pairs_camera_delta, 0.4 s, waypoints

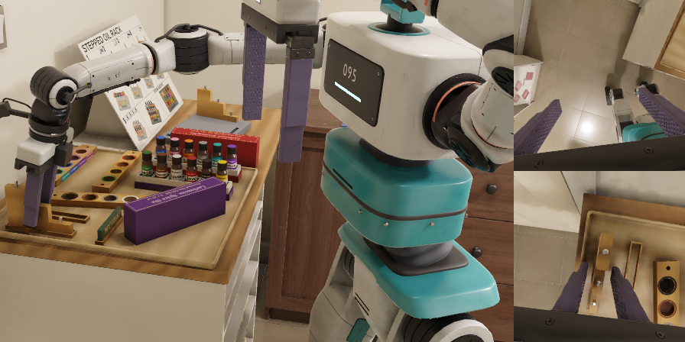R -418 80 1199, -26 87 43, 17 -39 90, 38. L 15 -50 759, -6 91 41, -31 -41 86, 128. Base. Camera 631, 6 -91 -41

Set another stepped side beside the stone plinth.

R: position x=+0 y=+4 z=+2 rotation rx=+0.0 ry=-0.1 rz=+0.1 grip=-38 | L: position x=+0 y=+0 z=+0 | base forward=+0 left=+0 turn_left=+0.0
